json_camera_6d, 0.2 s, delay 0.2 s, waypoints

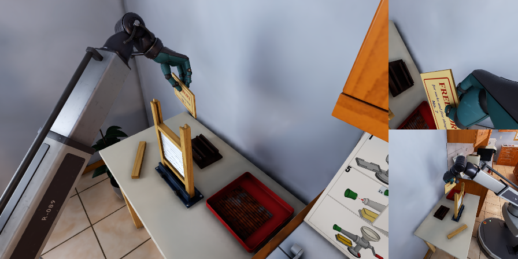R -43 -141 771, 32 91 26, 72 -41 56, 1, tips 16 40 121, 20 59 122, 3 53 123, -13 50 119, -27 54 107. Base. Camera 798, -4 -76 -64
{"arm": {"position": [-0.043, -0.141, 0.771], "rotation": [-0.617, -0.005, 0.787, 0.719, -0.410, 0.561], "gripper": 0.001, "thumb": [0.016, 0.040, 0.121], "index": [0.020, 0.059, 0.122], "middle": [0.003, 0.053, 0.123], "ring": [-0.013, 0.050, 0.119], "little": [-0.027, 0.054, 0.107]}, "base": [0.000, 0.000, 0.000]}

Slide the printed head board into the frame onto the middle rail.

{"arm": {"position": [-0.078, -0.140, 0.704], "rotation": [-0.592, -0.028, 0.805, 0.740, -0.416, 0.529], "gripper": 0.000, "thumb": [0.015, 0.052, 0.116], "index": [0.020, 0.052, 0.119], "middle": [0.004, 0.045, 0.120], "ring": [-0.013, 0.051, 0.119], "little": [-0.027, 0.055, 0.107]}, "base": [0.000, 0.000, -0.001]}
